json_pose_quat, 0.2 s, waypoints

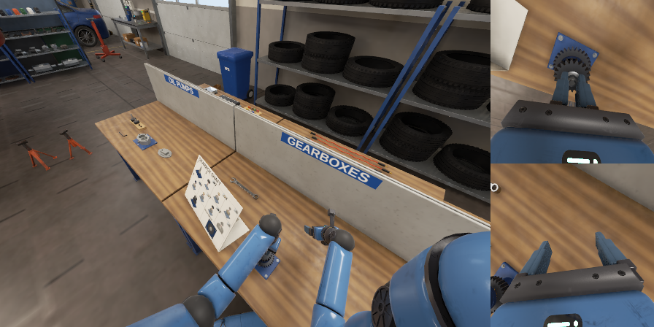R 432 -404 127, 57 -8 -82, -14 -99 0, 85. L 375 -142 138, 0 0 -100, -62 -78 0, 18. Base. Camera 111 -13 947, 69 -11 -71, -16 -99 0
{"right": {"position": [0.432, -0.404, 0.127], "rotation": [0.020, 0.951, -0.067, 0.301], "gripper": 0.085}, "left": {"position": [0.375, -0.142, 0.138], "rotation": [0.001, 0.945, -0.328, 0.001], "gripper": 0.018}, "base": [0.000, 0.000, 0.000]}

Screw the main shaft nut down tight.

{"right": {"position": [0.432, -0.403, 0.127]}, "left": {"position": [0.374, -0.143, 0.139], "rotation": [0.001, 0.943, -0.332, 0.001], "gripper": 0.029}}
